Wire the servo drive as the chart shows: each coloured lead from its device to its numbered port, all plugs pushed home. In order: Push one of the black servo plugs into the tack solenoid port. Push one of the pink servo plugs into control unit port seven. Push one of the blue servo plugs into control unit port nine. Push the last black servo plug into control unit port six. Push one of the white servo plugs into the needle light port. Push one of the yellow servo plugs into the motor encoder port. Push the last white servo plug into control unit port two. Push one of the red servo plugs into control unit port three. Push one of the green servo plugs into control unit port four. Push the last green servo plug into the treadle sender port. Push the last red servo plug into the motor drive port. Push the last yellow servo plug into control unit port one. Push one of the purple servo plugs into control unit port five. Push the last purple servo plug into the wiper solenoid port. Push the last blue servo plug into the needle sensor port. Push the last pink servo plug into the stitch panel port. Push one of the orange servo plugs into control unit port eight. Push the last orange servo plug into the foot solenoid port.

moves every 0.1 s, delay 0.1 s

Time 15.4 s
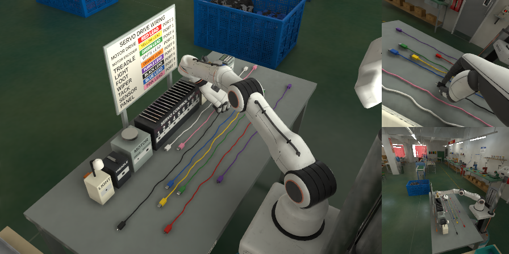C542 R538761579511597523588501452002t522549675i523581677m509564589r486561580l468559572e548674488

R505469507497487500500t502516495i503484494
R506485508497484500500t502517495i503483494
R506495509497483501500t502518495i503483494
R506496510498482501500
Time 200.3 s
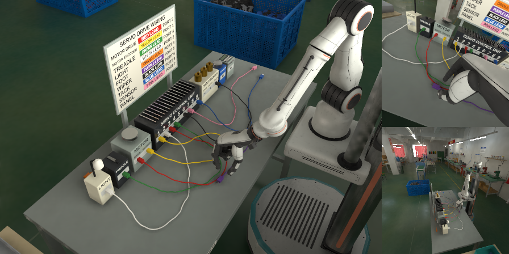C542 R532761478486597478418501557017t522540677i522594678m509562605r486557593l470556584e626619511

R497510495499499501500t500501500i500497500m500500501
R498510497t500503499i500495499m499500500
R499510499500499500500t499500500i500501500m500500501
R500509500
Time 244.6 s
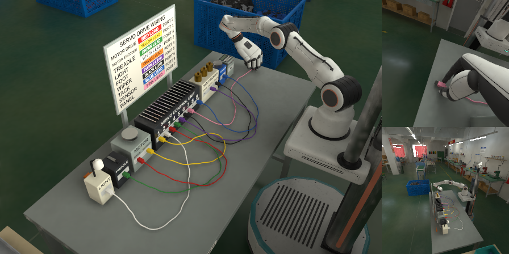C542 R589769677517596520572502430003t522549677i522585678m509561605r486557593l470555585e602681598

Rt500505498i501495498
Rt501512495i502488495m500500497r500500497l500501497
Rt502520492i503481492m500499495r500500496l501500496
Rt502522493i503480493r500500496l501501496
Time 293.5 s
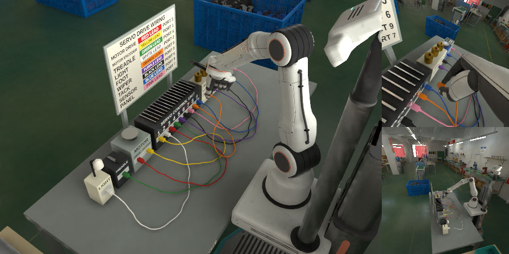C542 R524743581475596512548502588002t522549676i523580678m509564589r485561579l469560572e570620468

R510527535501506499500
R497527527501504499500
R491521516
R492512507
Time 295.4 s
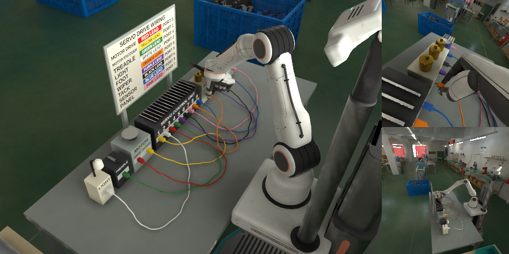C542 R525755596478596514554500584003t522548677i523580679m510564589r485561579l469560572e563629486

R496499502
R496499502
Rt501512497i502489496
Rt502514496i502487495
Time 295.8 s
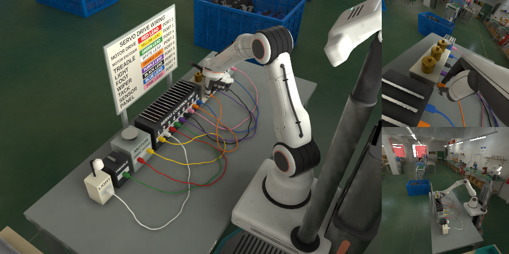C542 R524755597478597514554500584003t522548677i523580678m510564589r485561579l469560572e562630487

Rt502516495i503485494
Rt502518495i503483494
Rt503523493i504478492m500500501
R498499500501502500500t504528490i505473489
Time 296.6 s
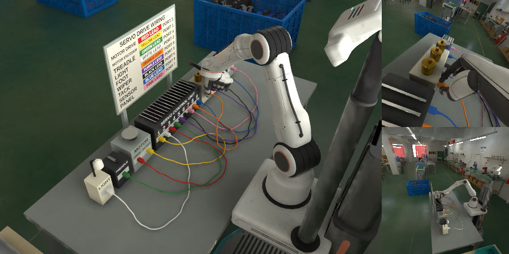C542 R523755598479596516559500581000t520551676i532580679m510564589r485561579l469560572e561631487

R499500500500501500500t512527490i505470487
hold
R498500501
R497500502
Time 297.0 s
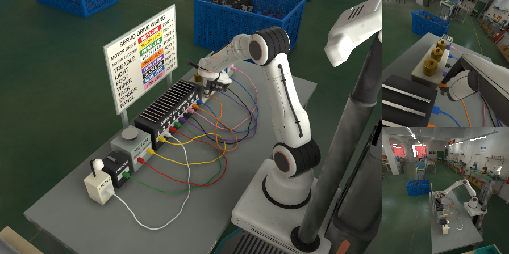C542 R522755598478596516561500580001t517550676i523580678m510564589r485561579l469560572e560631487

Rt513529490i505471488
R497500502
R496500502
Rt512526490i495468485
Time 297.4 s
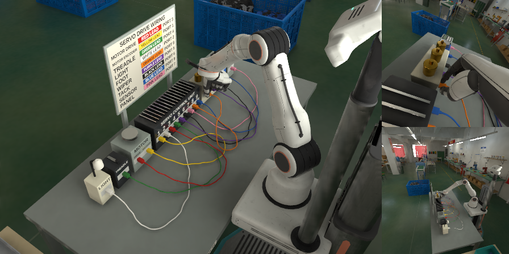C542 R523755598479596516561500579000t519552676i535579679m510564589r485561579l469560572e560631488

Rt505527490i492473488
hold
hold
R498500499t508519494i498475490
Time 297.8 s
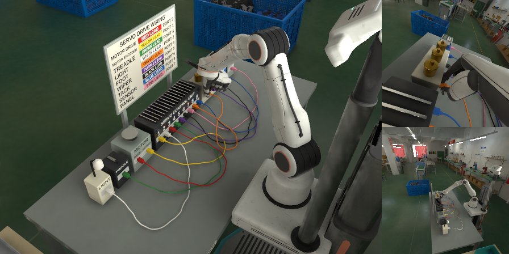C542 R522755598479596516561500579000t515552675i530580679m510564589r485561579l469560572e560632488

R500500498t502506498i498492497
R500500498t500499500i499500500
R500500497t500499500i501501500
R502501496500495500500t500499500i501501500
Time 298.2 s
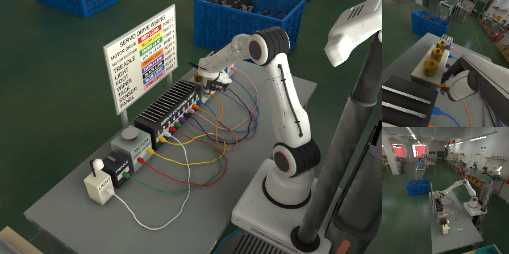C542 R522755598479596516561500579002t515550676i529582680m510564589r485561579l469560572e560631487

R504501495500492500500t500498500i500501500
R504500496500494500500t500497499i500502499
Rt500497500i500502499
Rt500498500i500502499
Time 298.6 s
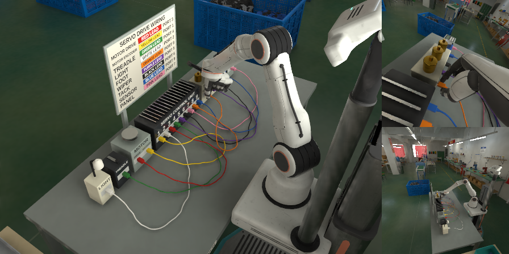C542 R523756597478596515554500584005t515548676i530584680m510564589r485561579l469560572e562630487

Rt500501500i500501500r501500500l499500500
R500499499t506502501i493498499m499498516r501496515l501496512
Rt507504501i493495499
Rt505504501l501497510
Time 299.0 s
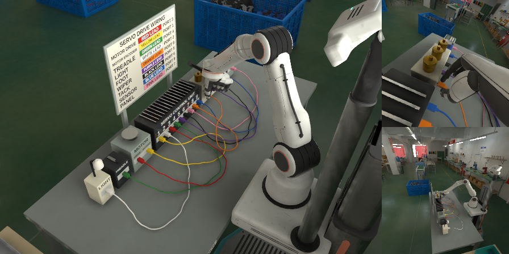C542 R523756597478596515554500584004t518548676i526585678m509562598r486557587l469557578e562630486

Rt502505500i498501500l501500503
Rt501509497i501492497m500500499r499501499l501500500
Rt502519493i503481493m500500495r500500496l501501496
Rt503527490i505472489
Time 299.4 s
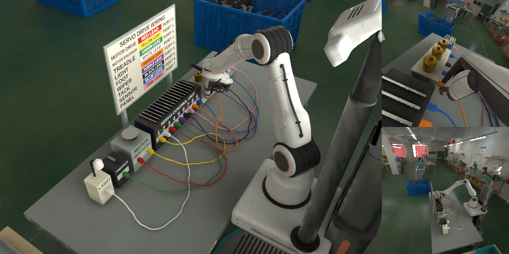C542 R523756597478596514554500584002t521550677i523584678m509562605r486557594l470556584e562630486

Rm500500495r500500496l501501496
Ri504473489m500500496r500500496l501501497
Rm500500496r500500496l501501497
Rm500500496r500501496l500501497
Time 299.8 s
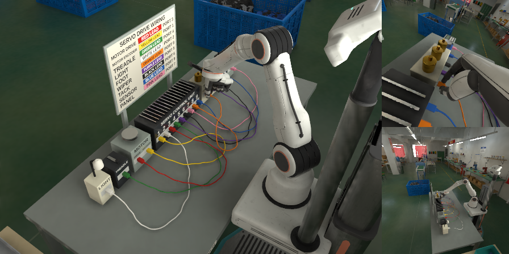C542 R523756597478596515555500584000t521552676i525583678m509562598r486557588l470557579e562630486

Rm500500496r500501496l500501497
Rm500500496r499501496l500501497
Rm500500496r499501496l500501497
Rt502525490m500501496l500501497
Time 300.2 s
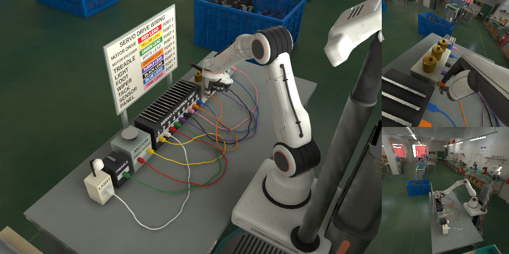C542 R523756597478596515554500584000t521552676i524583678m509563594r486558584l470558575e562630486

Rr500502497
R499499499500503501500
R498499498501507501500
R497499498501508501500m500501499r499502499
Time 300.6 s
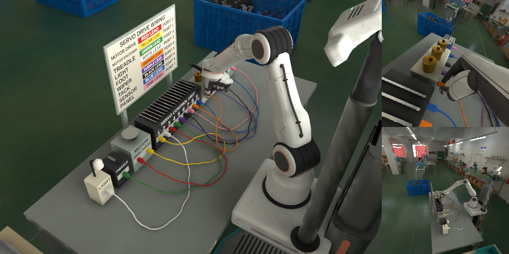C542 R523756597477596515557500582000t520552676i524583678m509564590r486560580l469559572e561630487

R496499499501508501500
R496499500500506501500
R496499500
R496499501
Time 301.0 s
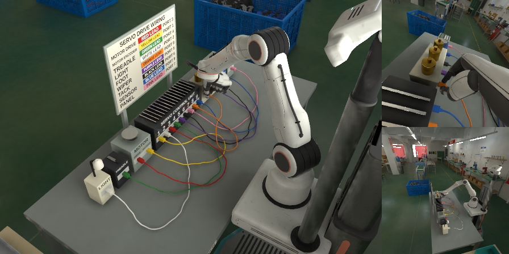C542 R522756597478596518565500576000t518553675i524583678m509565589r485561580l469559572e559631487

R495499502
Rt506523491
R494499502
R494499502
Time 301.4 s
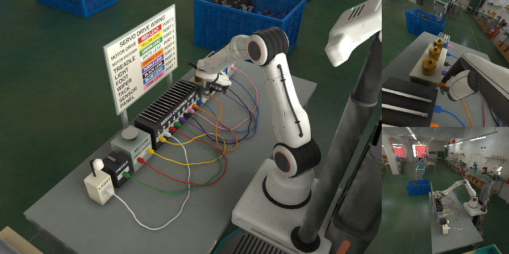C542 R522756597478596518566501575000t518553675i524583678m509565589r485561580l469559572e559631487

R494499502
hold
hold
R498500499t506521493i503475490
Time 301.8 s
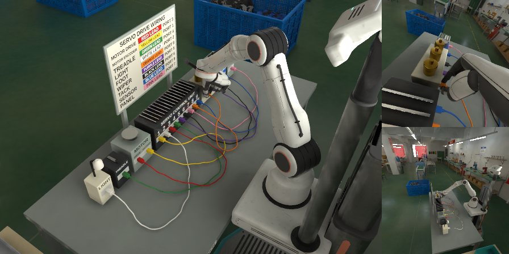C542 R521756597478596518566501575000t518553675i524583678m509565589r485561580l469559572e559632488

R500500498t503510497i501488496
R500500498t499500500i501500500
R500499498t499499500i500501500
R501495498t499498500i500501500
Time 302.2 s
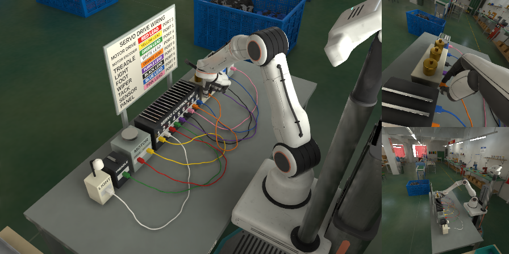C542 R521755597478596518566501576001t519552675i524584678m509565589r485561580l469559572e559631487

R502488497t500498500i500501500
R504479494t500496500i500502500
R508472490t502489500i499509499m500497505r500498506l501498505
R513467481t502485501i498512500m500499505r500498505l500498504
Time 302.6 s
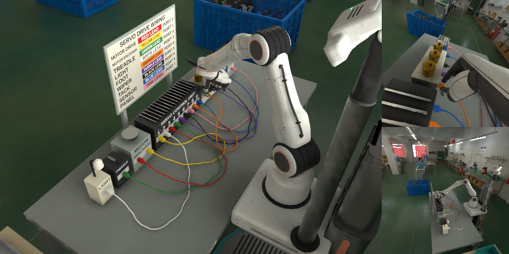C542 R522749595478596519565500576006t518549676i524587678m509564589r485561580l469559572e562627482

R518466472t502488501i498510500m500500508r501497510l500497508
R521467466499500499500m500500505r501500505l500499505
R523469462t501497500m500497507r500500505l500500504
R523471461499500500500m500498506r500500503l501500502
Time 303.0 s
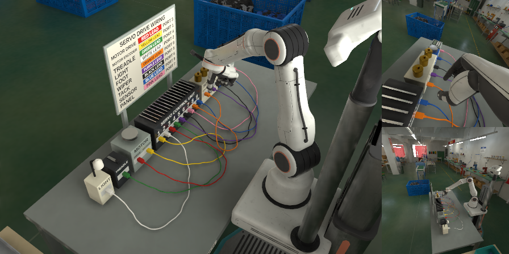C542 R530735583478596519565500576024t520535676i522599678m509563598r486558589l469556581e572619465

R523474462m500500507r500499504l501500502
R520479469500500501500m500500503l501500502
R514484477m500501503l500500502
R507491488l500499502
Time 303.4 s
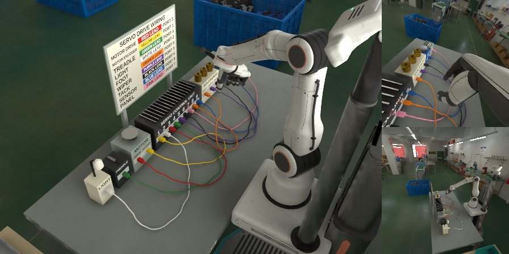C542 R539724569477595520565500576025t521534676i522599678m509561604r486557593l470556583e582615448

R502497496
hold
Rl501500500
hold
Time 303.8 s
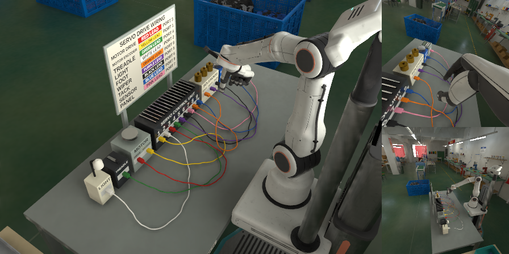C542 R540723567477595519565500576025t521534676i522599678m509562605r486557593l469555585e583615447

hold
hold
hold
hold
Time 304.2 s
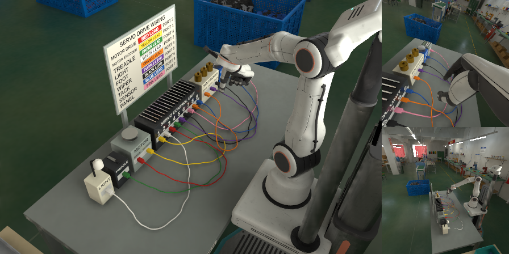C542 R540723567477595519565500576025t521534676i522599678m509562605r486557593l470556585e583615447

hold
hold
hold
hold
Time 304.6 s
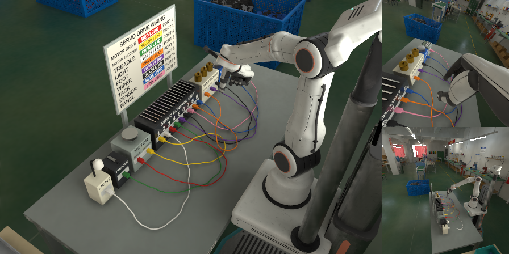C542 R540723567477595519565500576025t521534676i522599678m509562605r486557593l470556585e583615447

done
